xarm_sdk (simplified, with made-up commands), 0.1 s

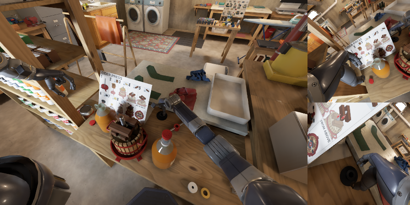R 646 10 835, 0 0 -100, 94 33 0, 62, tips 15 8 124, 24 85 126, 6 85 125, -10 41 66, -21 39 59. L 480 470 1121, -2 -14 -99, -95 30 -3, 37, tips 15 -21 124, 24 -73 126, 6 -73 125, -10 -40 66, -21 -39 60. Base. Camera 113 12 1493, 67 8 -74, 12 -99 0
right.set_servo_cartesian([646.3, 9.9, 835.1, -179.9, -0.1, 109.4])
right.set_gripper_position(546)
right.move_thumb(14.7, 8.3, 124.3)
right.move_index(23.7, 85.0, 125.7)
right.move_middle(6.2, 85.0, 125.2)
right.move_ring(-10.1, 40.7, 65.7)
right.move_little(-21.4, 39.2, 59.5)
left.set_servo_cartesian([479.6, 470.4, 1121.3, -178.4, -8.0, -108.0])
left.set_gripper_position(326)
left.move_thumb(15.1, -21.0, 124.5)
left.move_index(23.6, -72.9, 125.7)
left.move_middle(6.1, -72.8, 125.4)
left.move_ring(-9.9, -40.0, 66.3)
left.move_little(-21.4, -38.7, 59.8)
base.move(0.0, 0.0, 0.0)

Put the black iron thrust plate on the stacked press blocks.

right.set_servo_cartesian([646.3, 9.8, 830.4, -180.0, -0.1, 109.3])
right.move_thumb(14.8, 9.4, 124.4)
right.move_index(23.6, 85.2, 125.7)
right.move_middle(6.2, 84.0, 125.2)
right.move_ring(-10.1, 40.7, 65.2)
right.move_little(-21.1, 39.3, 58.9)
left.set_servo_cartesian([479.8, 470.3, 1121.2, -178.5, -8.0, -108.0])
left.move_thumb(15.0, -21.1, 124.4)
left.move_index(23.6, -72.3, 125.7)
left.move_middle(6.2, -72.1, 125.5)
left.move_ring(-10.0, -40.1, 65.7)
left.move_little(-21.2, -38.7, 59.9)
base.move(0.1, 0.0, 0.0)
